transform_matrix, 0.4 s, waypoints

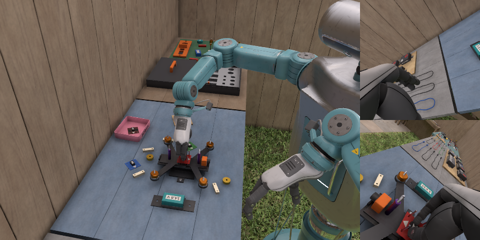R 516 -201 66, -3 2 -100, 47 89 0, 1, tips 15 35 124, 16 57 125, 6 44 65. L 425 187 227, 0 0 -100, -100 0 0, 96, tips 15 12 123, 21 -106 124, 4 -106 125. Base. Camera 737 564 744, -22 -80 -55, -97 25 1
right matrix: -0.885 0.465 -0.028 0.516 0.465 0.885 0.018 -0.201 0.033 0.003 -0.999 0.066; gripper: 0.001; thumb: 0.015 0.035 0.124; index: 0.016 0.057 0.125; middle: 0.006 0.044 0.065
left matrix: 0.001 -1.000 0.000 0.425 -1.000 -0.001 0.000 0.187 0.000 0.000 -1.000 0.227; gripper: 0.096; thumb: 0.015 0.012 0.123; index: 0.021 -0.106 0.124; middle: 0.004 -0.106 0.125
base: 0.000 0.000 0.000

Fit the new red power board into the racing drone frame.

right matrix: -0.885 0.465 -0.027 0.516 0.465 0.885 0.018 -0.201 0.033 0.004 -0.999 0.063; gripper: 0.004; thumb: 0.015 0.032 0.124; index: 0.016 0.060 0.126; middle: 0.006 0.044 0.064
